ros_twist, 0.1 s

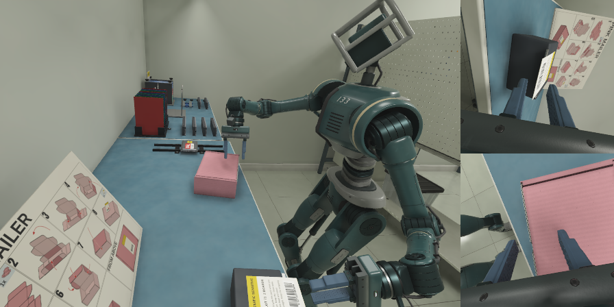R 468 3 129, -6 38 -92, 100 -1 -7, 60. L 292 546 86, 95 3 -32, 32 0 95, 30. Base. Camera 510 883 532, -2 -91 -41, -100 -1 9

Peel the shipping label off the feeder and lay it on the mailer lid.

right_twist: {linear: {x: 0.000, y: 0.000, z: 0.000}, angular: {x: 0.00, y: 0.00, z: 0.00}}
right_gripper: {position: 0.060}
left_twist: {linear: {x: 0.112, y: 0.003, z: -0.019}, angular: {x: 0.00, y: 0.00, z: 0.00}}
left_gripper: {position: 0.030}
cmd_vel: {linear: {x: 0.000, y: 0.000}, angular: {z: 0.00}}
